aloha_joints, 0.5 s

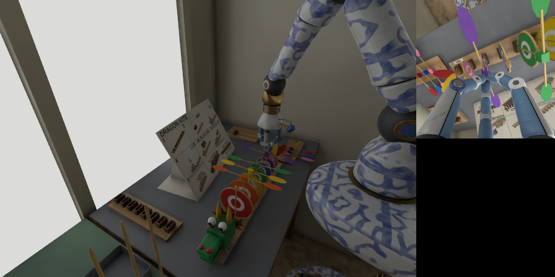R joints 6 26 -15 125 13 30 -68, 409 -121 157, 1 0 -100, 79 61 0, 3, tips 0 -8 147, 11 7 147, -7 4 148. Torso joints 571. Base. Camera 186 618 592, 50 -73 -46, -84 -55 -4
[0.099, 0.450, -0.267, 2.187, 0.226, 0.523, -1.192, 0.02, 0.000, -0.008, 0.147, 0.011, 0.007, 0.147, -0.007, 0.004, 0.148, 0.571, 0.000, 0.000, 0.000]

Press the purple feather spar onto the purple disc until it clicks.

[0.128, 0.509, -0.238, 2.188, 0.251, 0.465, -1.217, 0.00, 0.000, -0.001, 0.145, 0.003, 0.002, 0.145, 0.000, 0.000, 0.144, 0.571, 0.000, 0.000, 0.000]
